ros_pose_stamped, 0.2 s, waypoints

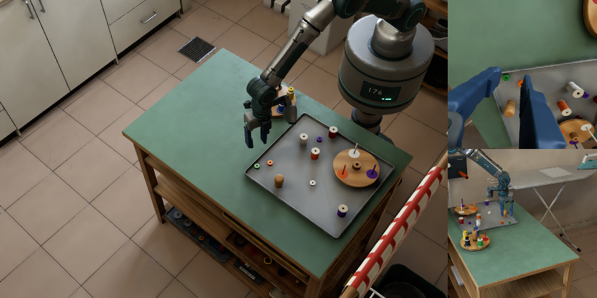R 542 -401 924, 4 4 -100, -62 79 1, 40. Base. Camera 1568 -211 2331, -55 -18 -81, -26 96 -4
pose: {position: {x: 0.5421, y: -0.4010, z: 0.9236}, orientation: {x: -0.327, y: 0.945, z: 0.014, w: 0.023}}
gripper: {position: 0.0400}
base: {forward: 0.0000, left: 0.0000, turn_left: 0.000}

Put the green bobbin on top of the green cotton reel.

pose: {position: {x: 0.5833, y: -0.3923, z: 0.9113}, orientation: {x: -0.462, y: 0.886, z: 0.021, w: 0.028}}
gripper: {position: 0.0409}
base: {forward: 0.0004, left: 0.0002, turn_left: -0.001}
